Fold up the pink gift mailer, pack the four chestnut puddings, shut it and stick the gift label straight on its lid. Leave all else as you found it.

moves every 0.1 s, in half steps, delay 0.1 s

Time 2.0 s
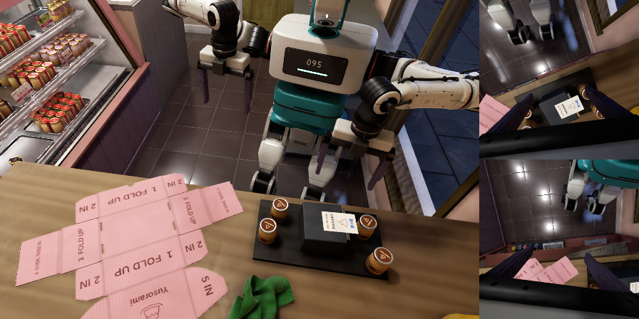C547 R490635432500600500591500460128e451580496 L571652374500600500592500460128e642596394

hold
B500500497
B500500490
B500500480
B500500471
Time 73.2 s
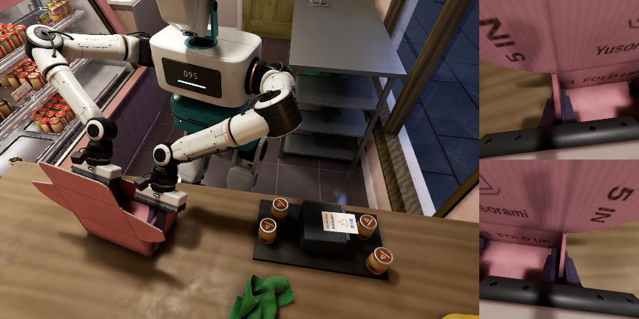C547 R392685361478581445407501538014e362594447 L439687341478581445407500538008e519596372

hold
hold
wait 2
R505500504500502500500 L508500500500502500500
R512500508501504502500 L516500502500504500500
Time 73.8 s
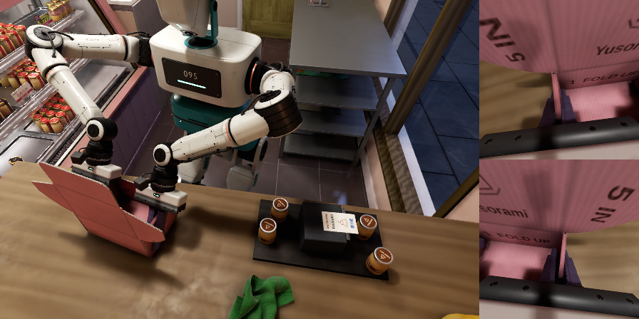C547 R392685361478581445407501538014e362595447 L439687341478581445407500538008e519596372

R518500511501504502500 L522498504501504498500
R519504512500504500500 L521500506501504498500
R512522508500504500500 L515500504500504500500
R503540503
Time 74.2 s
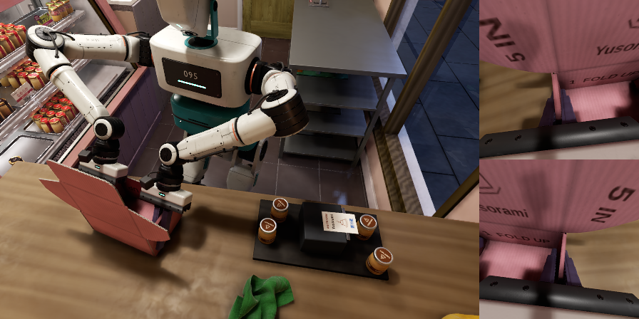C547 R396685363477581446408500540014e364594445 L443687342477581446408500540008e524595372

R498534501
R495524503
hold
R494518500497500503493
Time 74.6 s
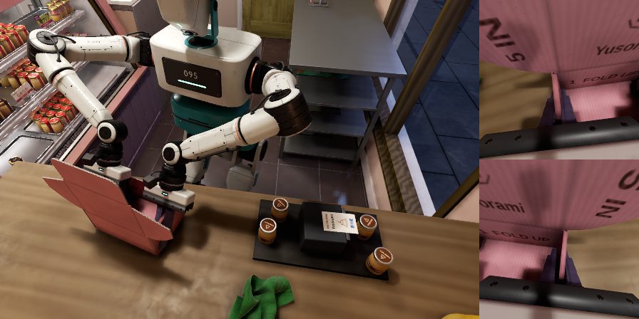C547 R397688364477582448409501541014e364596444 L444687342476581446408500540008e525595372

R494516498495500503493
R494516498495500503493
hold
R495516496494498505494
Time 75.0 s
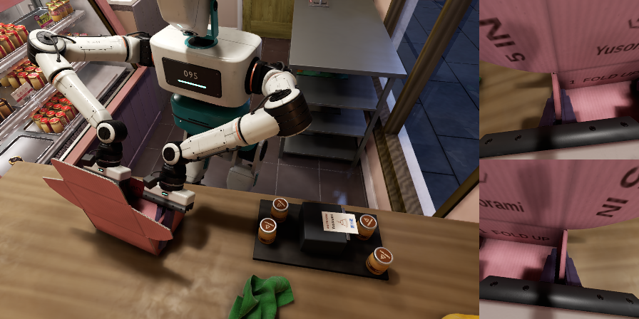C547 R397689364477583449409501542012e364596444 L444687342476581446408500540008e525595372

hold
hold
hold
R495526496
R495534496e506516487
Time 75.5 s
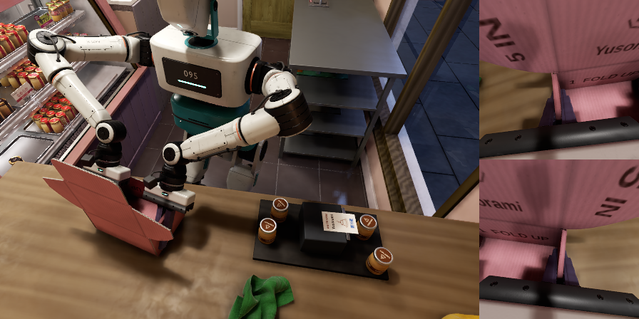C547 R397689364478583449409501541009e364596444 L444687342476581446408500540008e525595372

R495536496
R495536496494502505524 L494502498502502501523
L478502496502498501500
R494532498 L465502492500494500500
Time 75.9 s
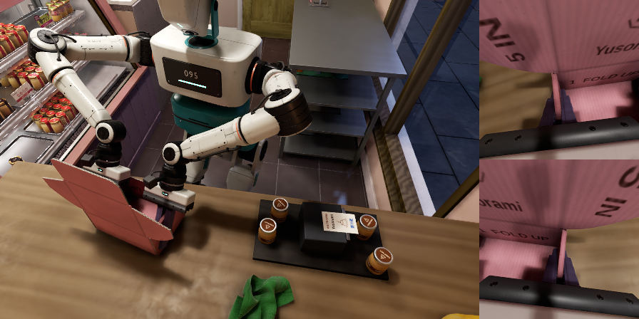C547 R397689364478583449409501541008e364596444 L444687342477581445408501540008e525596372

R497512497 L466502494
R499492498
R497484495 L495502503502498501500
R499490498
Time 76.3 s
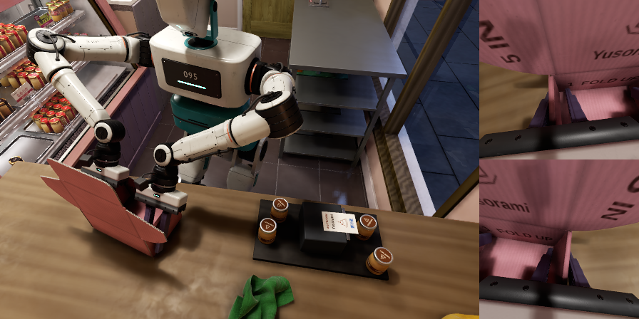C547 R396687364477582448409500541033e364595444 L439687341477581445408500538031e520597372

R498498499495500503497
hold
R500500500498500501496
R500500500499500502509
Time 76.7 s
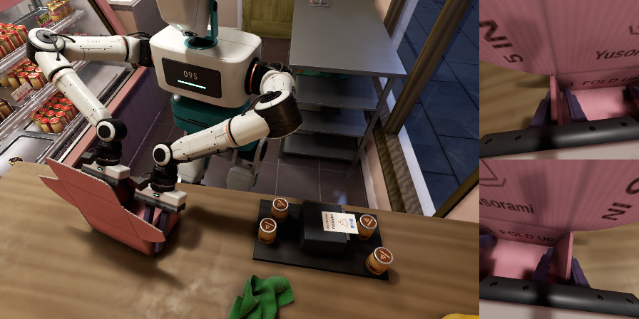C547 R396687364476581446409500541033e364595444 L439687341478581445407500538031e520596372

hold
hold
R500500500
hold
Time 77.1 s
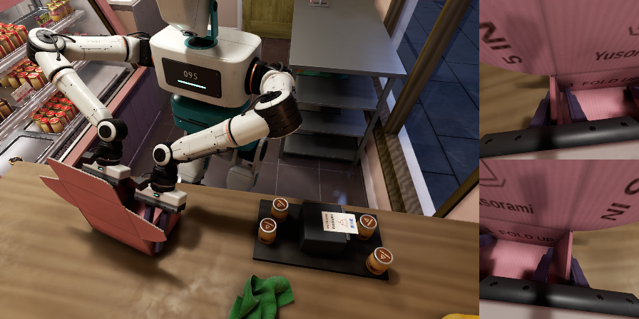C547 R396687364476581447409500541032e364595444 L439687341478581445407500538031e520596372

hold
R490494499500502500490
R482490499500502500490
R486492498500502500490
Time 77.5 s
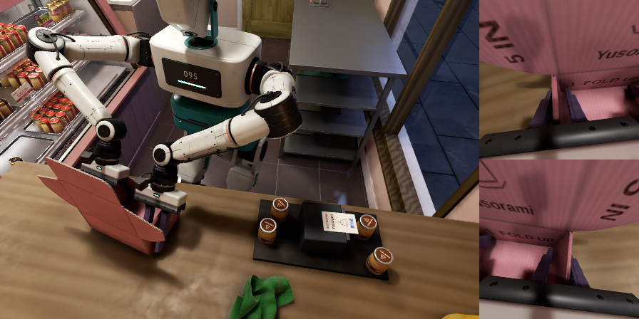C547 R395686364475581447409500542032e364595445 L439687341478581445407500538031e520596372

hold
R500498500500500500490
R500500500500500500490
hold
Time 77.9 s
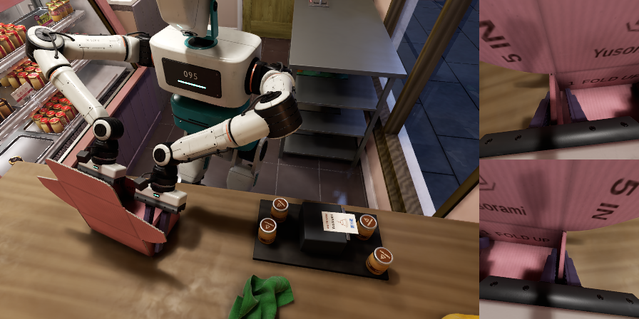C547 R393685364475581447409500542013e363595446 L439687341478581445407500538031e520596372

R500504500
R500518500
R500534500e503514488
R499530502
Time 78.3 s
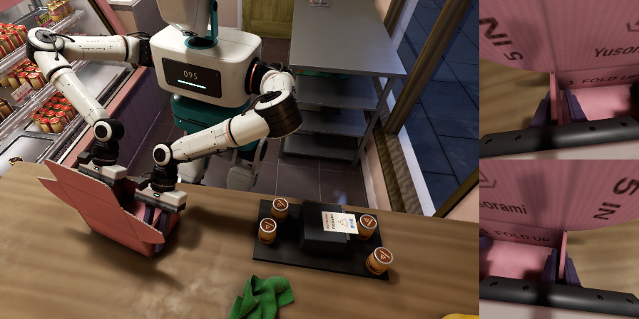C547 R393687363475581446409500542012e363596445 L439687341478581445407500538031e520596372

R499524502502500501488
hold
hold
hold
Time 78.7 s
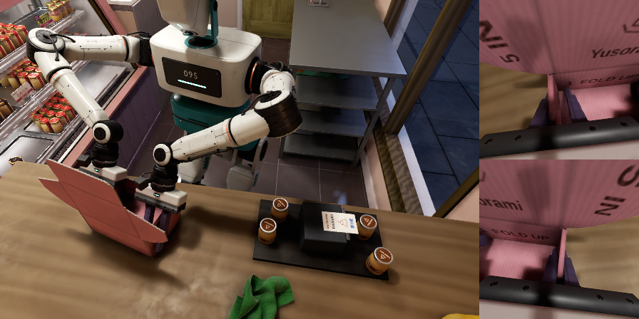C547 R394688364477583448409501542009e363596445 L439687341478581445407500538031e520596372

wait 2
R496526499
R496534499e495534490
R496536501e495534490
R494536500494502505524e501524490
hold
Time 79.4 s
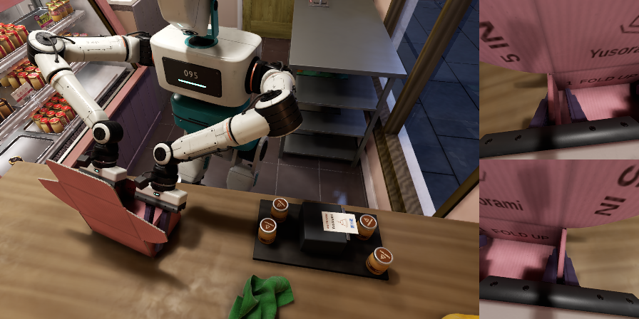C547 R394688363477582448409501541008e362598445 L439687342478581445407500538031e520596372

hold
hold
hold
hold
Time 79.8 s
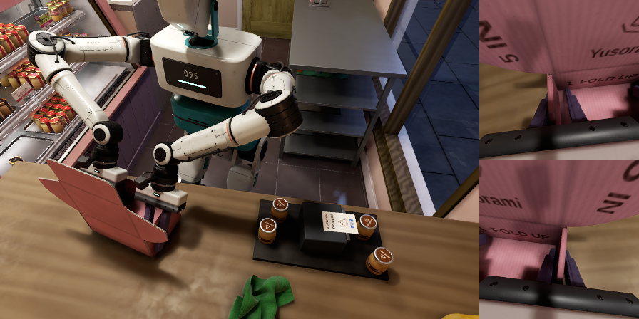C547 R394690364478583449409501541032e363598445 L439687341478581445407500538031e520597372

hold
hold
R490502497
R490480497
R493478496
